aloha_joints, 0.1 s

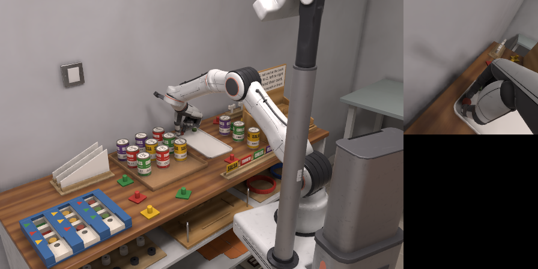R joints -15 47 70 -63 57 94, 854 95 27, 25 10 -96, 48 -87 4, 7, tips 21 45 177, 23 84 178, 9 62 103, -14 58 91, -30 56 82. Torso joints 479. Base. Camera -713 709 820, 82 -38 -44, -42 -91 0
[-0.266, 0.825, 1.216, -1.107, 1.002, 1.642, 0.05, 0.021, 0.045, 0.177, 0.023, 0.084, 0.178, 0.009, 0.062, 0.103, -0.014, 0.058, 0.091, -0.030, 0.056, 0.082, 0.479, 0.000, 0.000, 0.000]

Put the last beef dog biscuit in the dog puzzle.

[-0.268, 0.822, 1.214, -1.107, 1.009, 1.636, 0.00, 0.021, 0.049, 0.176, 0.023, 0.081, 0.178, 0.009, 0.062, 0.100, -0.014, 0.058, 0.088, -0.030, 0.056, 0.081, 0.479, 0.000, 0.000, 0.000]
